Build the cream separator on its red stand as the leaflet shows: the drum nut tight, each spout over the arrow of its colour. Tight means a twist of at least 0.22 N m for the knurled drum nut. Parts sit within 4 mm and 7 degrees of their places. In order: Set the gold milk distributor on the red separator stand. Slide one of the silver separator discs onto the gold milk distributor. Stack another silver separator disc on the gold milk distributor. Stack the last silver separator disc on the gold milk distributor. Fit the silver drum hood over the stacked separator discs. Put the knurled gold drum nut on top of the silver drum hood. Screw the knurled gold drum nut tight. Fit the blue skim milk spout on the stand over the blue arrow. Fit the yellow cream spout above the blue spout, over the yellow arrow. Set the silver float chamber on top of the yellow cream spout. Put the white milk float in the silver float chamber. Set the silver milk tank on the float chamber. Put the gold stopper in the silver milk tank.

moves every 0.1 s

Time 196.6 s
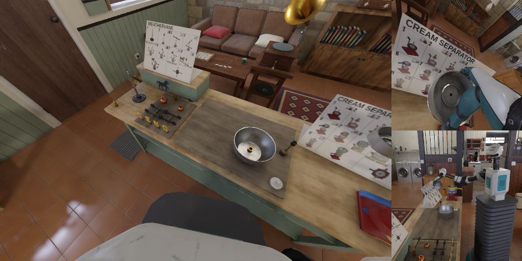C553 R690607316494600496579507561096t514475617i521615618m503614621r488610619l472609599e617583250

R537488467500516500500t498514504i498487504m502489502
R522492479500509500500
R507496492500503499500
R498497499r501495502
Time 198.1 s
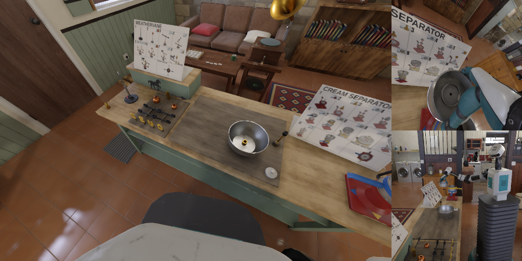C553 R697606308494600496586507551096t516476617i521615618m504614621r488611620l472609599e618579247

B469510455
Rt498512504i497486505m502487503r501495502 B480506471
hold
hold
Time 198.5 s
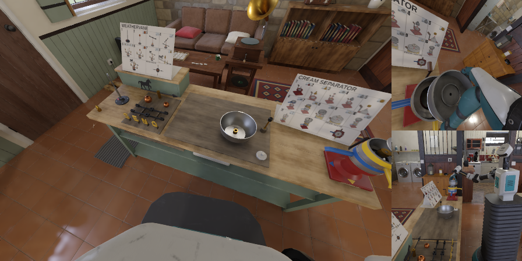C552 R699605310495600497586506551096t516476617i521615618m504614621r488610620l472609599e620579254

Rm502487502r501497501
hold
hold
hold
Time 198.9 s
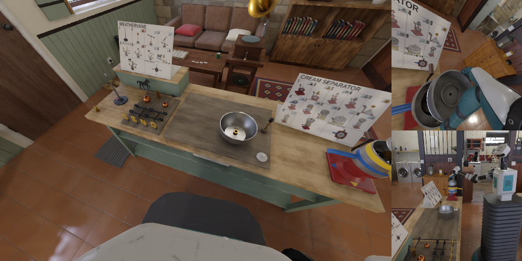C553 R698606309494600496586507551096t517476617i521615618m504614621r488610620l472609599e619579249

Rt496513504i498485505
hold
hold
hold
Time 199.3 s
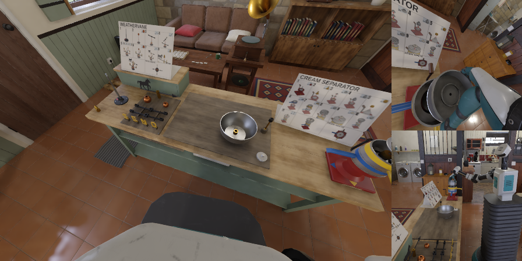C553 R698606309494600496586507551096t516476617i521615618m504614621r488610620l472609599e619579250

R491500500
R484502502
R480504503
R482504503
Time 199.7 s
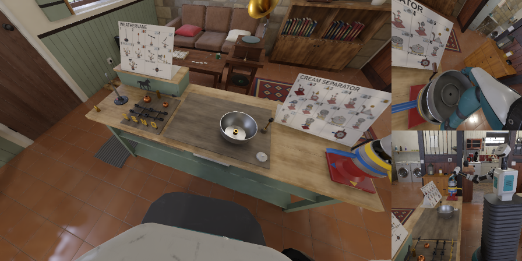C553 R693607311495600497586506551096t516476617i521615618m504614621r488610620l472609599e619581246

R488503501500500501500
R494500500
hold
Rt495513504i499486505
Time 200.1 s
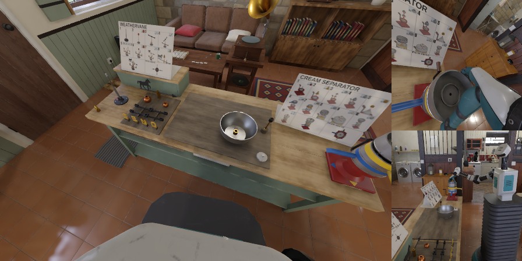C553 R691609311494600496586507551096t516476617i521615618m504614621r488610620l472609599e619583244

hold
hold
hold
R499497498
hold
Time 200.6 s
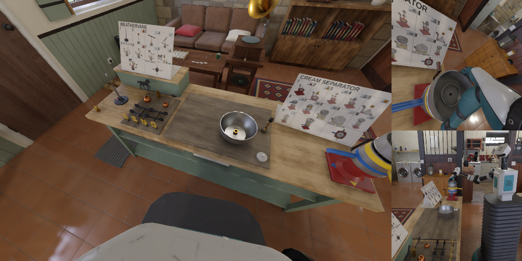C553 R691609311494600496586507551096t515476617i521615618m504614621r488611620l472609599e619583244

hold
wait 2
R499499499
R499501499
R498503499
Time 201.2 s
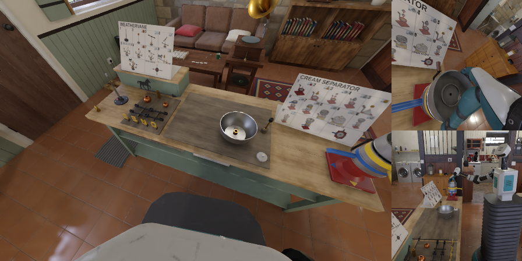C553 R691610311494600496586507551096t515476617i521615618m504614621r488611620l472609599e619583244

R498503498
R498503498
R498503498
R498503499
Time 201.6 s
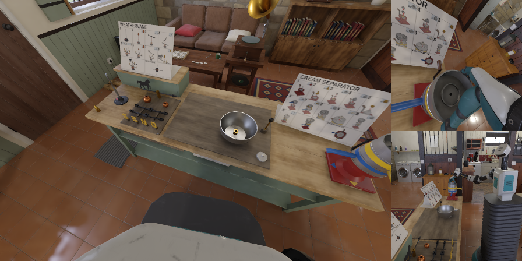C553 R691612311494600497586507551096t515476617i521615618m504614621r488611620l472609599e619583243

Rt497513504i498486505
hold
R499498499
hold
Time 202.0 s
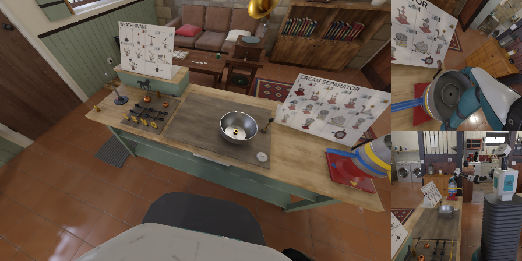C553 R691612311494600496586507551096t515476617i521615618m504614621r488611620l472609599e619583244

hold
R498498499
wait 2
Rt499510505i498490504m501492502r501497501
R498497499t500502501i500498501m500498501r500499500
Rt500499499i500502499m500502499r500502499l500501499
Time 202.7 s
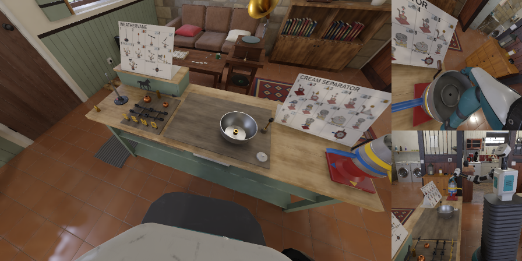C553 R691612311494600496586507551096t515474616i521615618m504614622r488610620l472609599e619583244

Rt500499498i500504497m500504497r500505497l500504497
Rt502495495i500507495m500507494r500509494l500508493
R499496499t500488488i500512490m500515487r500516487l498514486
R498485499t499491490m500512490r500513490l498510489
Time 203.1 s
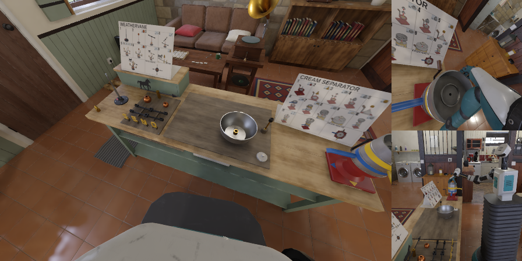C553 R691611311494600496586507551096t517467610i521624612m504623614r488621613l471617593e619583244

R494473500t498496495r500508493
R478471504501499500500t499500500r500504496l499504496
R461478507501497500500
R451485509500496500500l499503496
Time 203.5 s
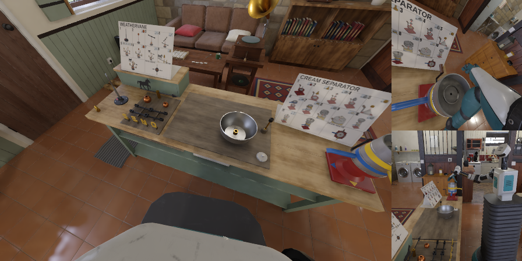C553 R684602313494600497585506553096t515463606i521629607m504630608r488630605l470624585e621581239

R449489510500496500500
R449492512500495501500
R448493512500495501500
R449493512500495501500
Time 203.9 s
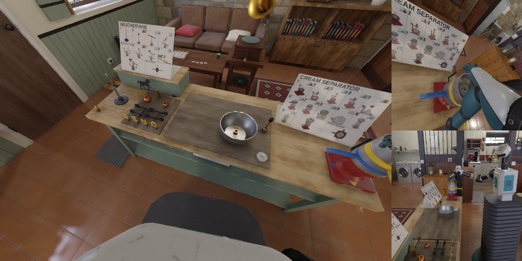C553 R663599318495600497581506558096t515463606i521629607m504630608r488630604l469625583e622581234

R450496512500495501500
R455506511
R464514509500498501500
R479511505
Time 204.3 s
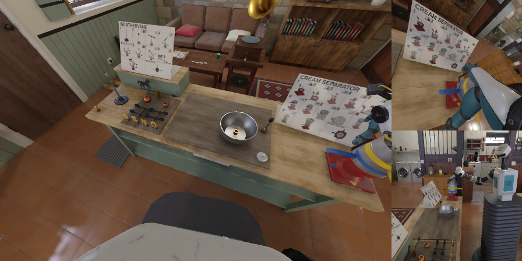C553 R646601322495600497579506562096t515463606i521629607m504630608r488630604l469625583e618589237

hold
R498499499
hold
hold
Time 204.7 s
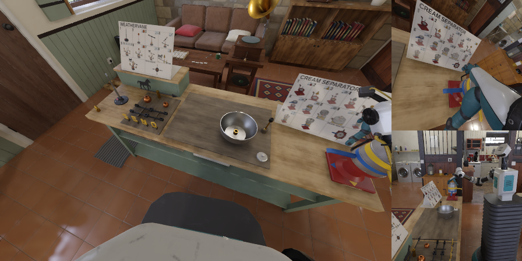C553 R644603322494600497578507562096t515463606i521629607m504630608r488630604l469625583e617591238

Rt500501501i500499501
Rt500505505i501494506m501497503r499491505l500499502
Rt501512511i502489511m501489509r499458511l502480517
R499498500t499519514i502483513m502486512r501421489l506438519
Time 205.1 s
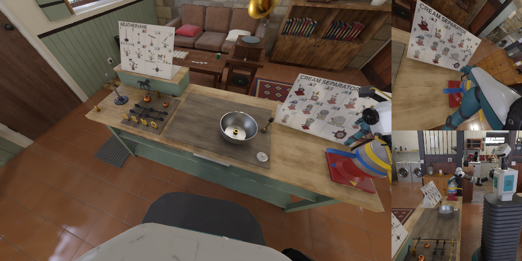C553 R644603322494600497578507562096t515472614i523622615m505623615r487599614l470611597e617591237

Rt499519511i501484510m502485511r502427464l509420488
Rt500512506i501488507m501486509r502460457l507442459
Rm500490505r501489475l503478461
Rm500495502l501497485
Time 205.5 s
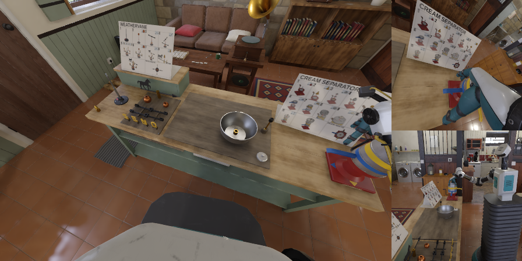C553 R644603322494600497578507562096t515487623i524607624m506607625r490540571l478538563e617591238

Ri500499501l500500495
Rr500500498l500501497
hold
R498499500t500504501i500496501m500496500r500500497
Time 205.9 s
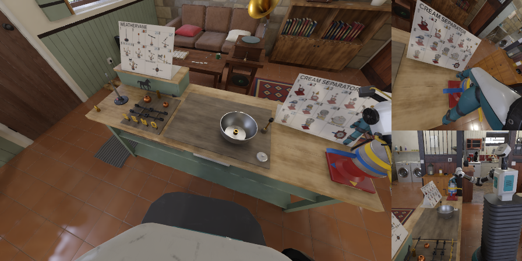C553 R644603322494600497578507562096t515488623i524604625m506606625r490540568l478539560e617591238

R488507501500495499500t500512502i500488501m500488500l501500500
R475517503500489499500m500488500
R464526504500484499500t500512500i500493499m500488500
R459531504501482499500t500509500i500492499m500488500
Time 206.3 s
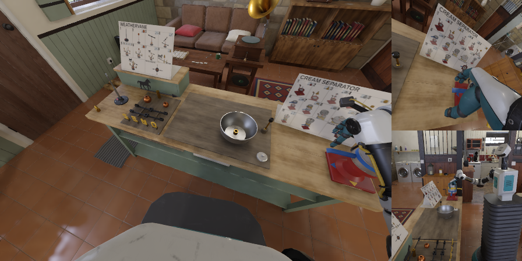C553 R634611323496600496567506574074t515503625i524591626m506591625r490540567l479539560e615595234

R456533504501481499500t500509500i500490500m500488500
R455534504501480499500t500511500i500489500m500488500
R456534505502480499500t500510500i500489500m500488500
R457533505502481500500t500509500i500488500m500488500
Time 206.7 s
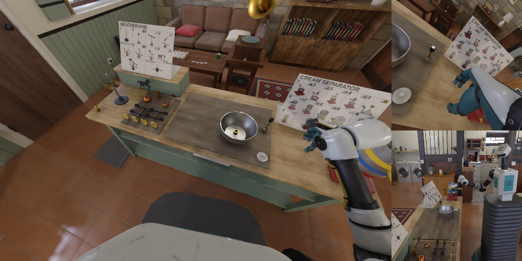C553 R616626325499600497544503590046t515515625i524576626m506575625r490540567l479539560e606607231

R456533505501481500500t500509500i500494500m500495500
R456533505501480500500t500505500i500497500
R456534505502480499500t500505499i500495499m500496499r500500498l500500499
R457534504502481499500t500502500i500497500m500497500r500500499l501500500
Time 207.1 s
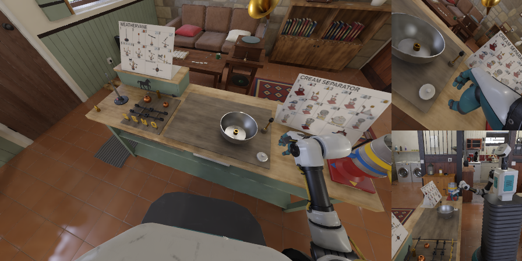C553 R599640327500600499518501598032t515522624i524569625m506569625r490540566l479539559e589621231

R459531503501482500500t500507498i499496499m500497499l500500499
R464527503501484500500t500502500i500501500m500501500l500500501
R477517502501490500500i500501500m500501500
R490506501
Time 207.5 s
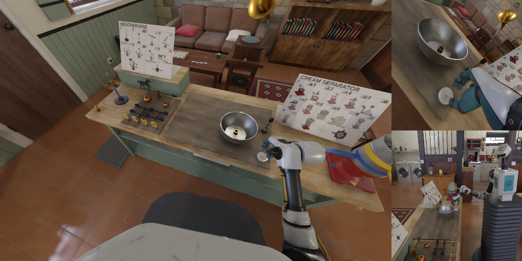C553 R587650328500600500499500600029t515525624i524569625m506569625r490540566l478539560e574629231

R498500500500499500500
R499499500
hold
R499502501
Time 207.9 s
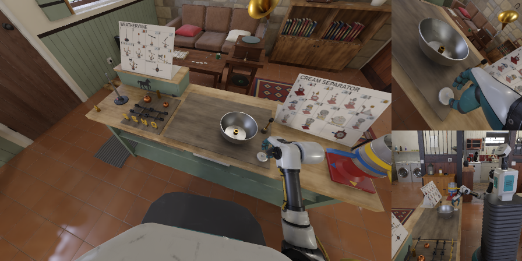C553 R587650328500600500499500600029t515525624i524569625m506569625r490540566l478539560e573629231

R500513501
R501521502
R501521501
R500515501
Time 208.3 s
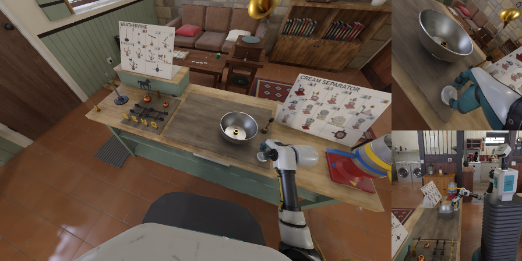C553 R588658329500600500499500600029t515525624i524569625m506569625r490540566l478539560e571630231

R499508500
hold
hold
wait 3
R499499501
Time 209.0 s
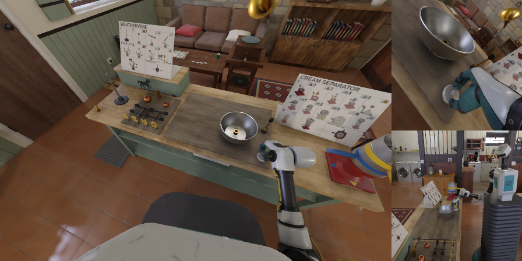C553 R588659329500600500499500600029t515525624i524569625m506569625r490540566l478539560e570630230

hold
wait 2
R500499500t500505500i500496500m500496500
hold
Rt500505500i500495500m500496500
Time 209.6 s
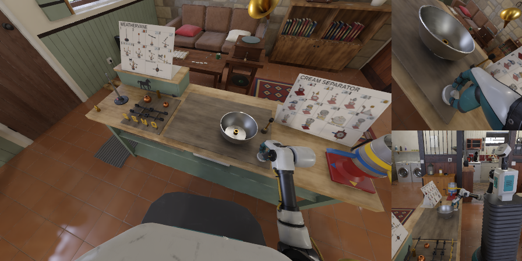C553 R588660329500600500499500600023t515528624i524566625m506566625r490540566l478539560e570630231

R499499499t500504500i500495500m500496500
Rt500504500i500495500m500496500
Rt500504500i500495500m500496500
Rt500504500i500495500m500496500
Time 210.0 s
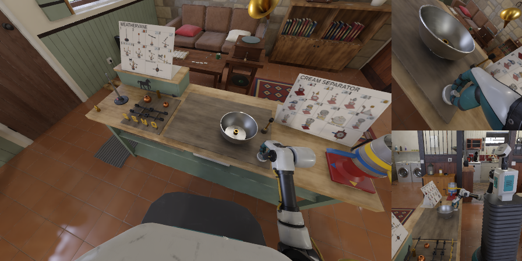C553 R588660329500600500499500600013t515533624i524560625m506561625r490540566l478539560e570630230

Rt500504500i500495500m500496500
Rt500499500i500499500m500496500
Rm500496500
Rm500495500
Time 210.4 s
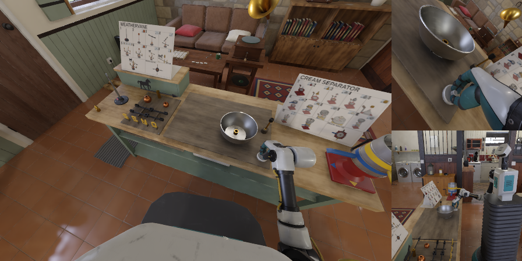C553 R588660329500600500499500600009t515533625i524558626m506556625r490540566l478539560e570630230

Rt500501500m500495500
Rt500505499i500498499m500500499l500500499
R500496501t501510497i499496498m500499498r500501498l500500498
R505482503t500508498i499497499m500500499r500500497l501500497
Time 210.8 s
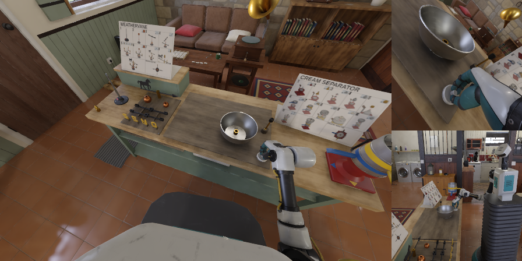C553 R588659329500600500499500600007t515534624i524557625m506555625r490540565l478539559e571630230

R512467505501502500500t500507498i499496499m500498499r500500497
R523457509500508500500t501508498i499495499m500496499r500500497l501501497
R531454511500515501500i499494498m500496498r500500497
R535453513500519500500r500500497l501501498
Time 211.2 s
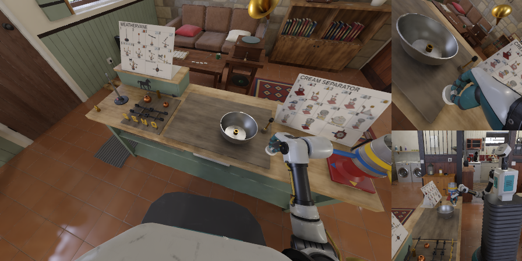C553 R597644332500600500510500600006t515535624i524557625m506555625r490540561l479540555e581625236

R537455512500520500500r500501497l500500498
R540457508500520500500t501509497l500500498
R542459503500519500500i499496499r500501497l500500498
R545461498500519499500
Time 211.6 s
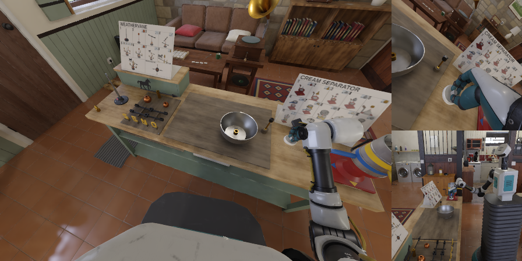C553 R613627336499600500537500593006t515535624i524557625m506555625r490541558l478540553e593617243

R547463494500520499500
R547466491500520500500t501507498i499494498r500501499l500501499
R548467488500519500500
R549469485500519500500
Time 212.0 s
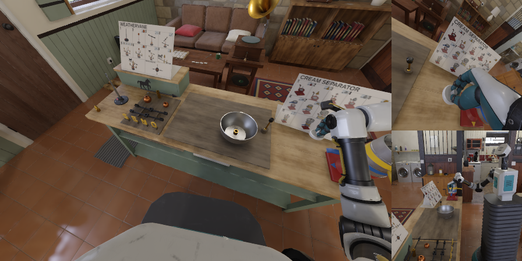C553 R633614333499600500561500579006t515535624i524557626m506555625r490542557l478541551e606605244

R548471484500519499500
R548472482500520499500
R549472481500520499500
R550473480500520500500
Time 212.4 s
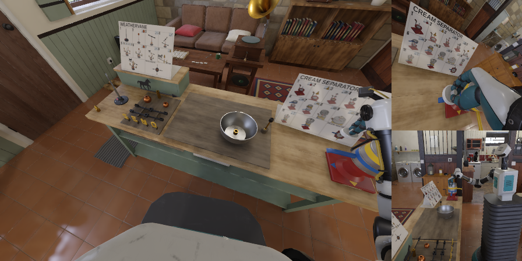C553 R654603326500600501581500559006t515535624i524557626m506555625r490542556l478541551e614594243

R549474479500519500500
R548475479499519499500
R549475479499519499500t501510497i498493497r500501499
R550481480500519499500m500496498
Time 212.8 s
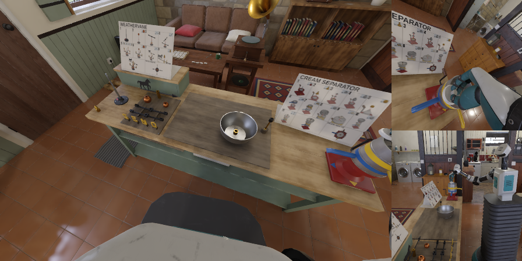C553 R674593318499600500594501535006t515535624i524557625m506555625r490542556l478541551e617586249

R549489480500518499500t502511496
R536508485500511499500l500501500
R521522490499504499500i499493498
R509521495t502511497
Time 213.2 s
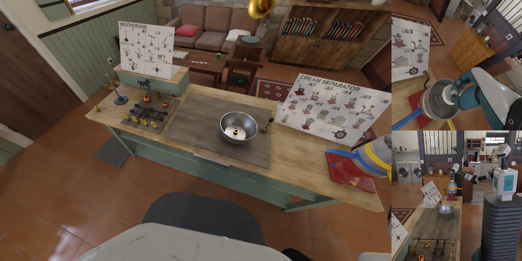C553 R690595312499600500598501519005t515536624i524557625m507555624r490543556l478542551e617582253

R502507498500500499500t502509498
Rt501507498i499494498m499497499
hold
R498498499m500498499
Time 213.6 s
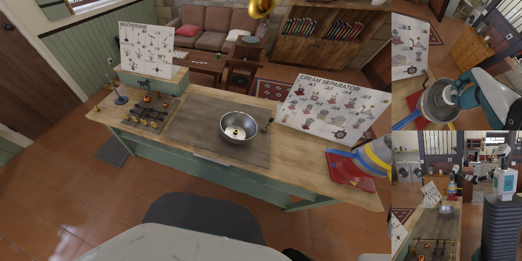C553 R691597311500600500598500519005t515535624i524557625m506554625r490543556l478542551e617583253

R498504498501500499500t502508498
R497513497502500498500
R496520496502500498500
R496522497502500499500
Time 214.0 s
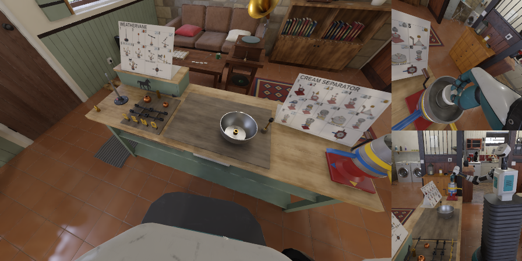C553 R691603311502600502598498519005t515535624i524557625m506555624r490543556l478542551e617585247

R498519498
R498516500
R498513500
R499510499
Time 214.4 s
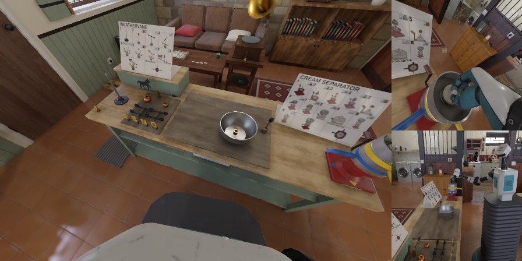C553 R690610311502600503598498519005t515535624i524557625m506555624r490543556l478542551e617588244

R499506498
hold
hold
Rt502506498i498495498
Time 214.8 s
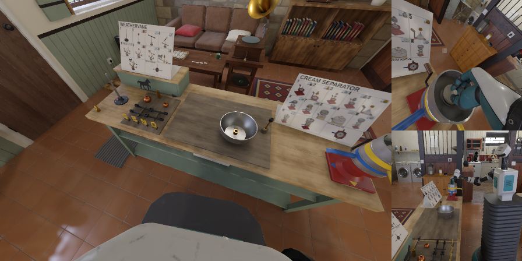C553 R691612311502600503598497519005t515535624i524557625m506555624r490543556l478542551e617588243

R499498500t501502500i499498500m500499500
Rt500499500i500501500m500501500
R498495499t500497500i501503500m500503500
R498482499t500495500i500505500m500506500
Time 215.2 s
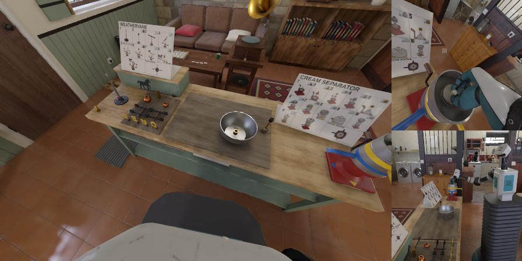C553 R690611311502600503598498519010t515533624i525559626m506557624r490543556l478542551e617588243

R495468501t500484500i500516500m500519501r500498504l501498503
R481465507500496499500t500487500r500499504l500499503
R465474513500492500500m500511500r500498507l500499504
R455489517499487500500i499503500
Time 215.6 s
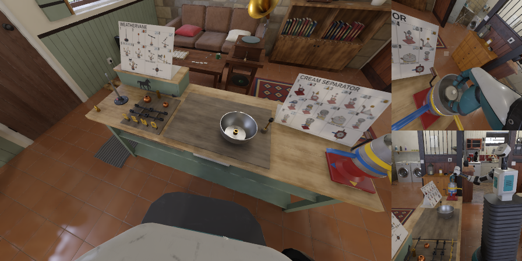C553 R682600315502600503597497526040t514520624i524574626m506574625r490541562l478541555e618586244

R451501520499483501500r500500503
R449510520500480501500r500500502l500500502
R450511520500480501500r500500502
R449512520500480501500
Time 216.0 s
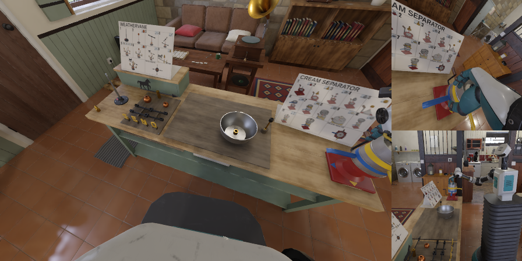C553 R662604323502600503586497551041t514519624i523575626m506575625r490540565l478540557e617590239

R449511521500480501500r500500501l501499502
R450511521500480501500
R451511521499481501500
R450511521499481500500
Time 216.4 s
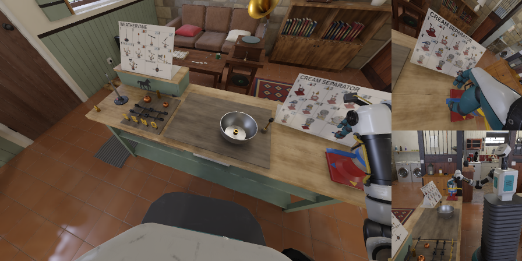C553 R642609331500600502569499572041t514519624i523575626m506575625r490540566l479539559e611599242

R450511521500480500500
R450511521500480500500
R451511520500481500500l500500501
R450511521500481500500
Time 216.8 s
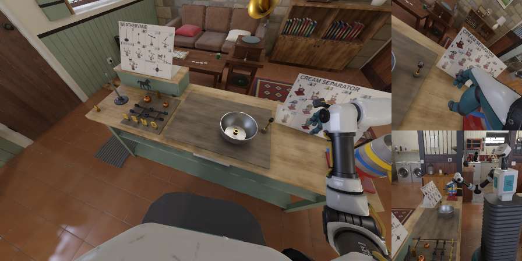C553 R622615340500600501547499589041t514519624i523575626m506575625r490540566l479539559e598610251

R450510521500480500500
R450510520500480500500
R450511520500481500500
R451511520499481500500
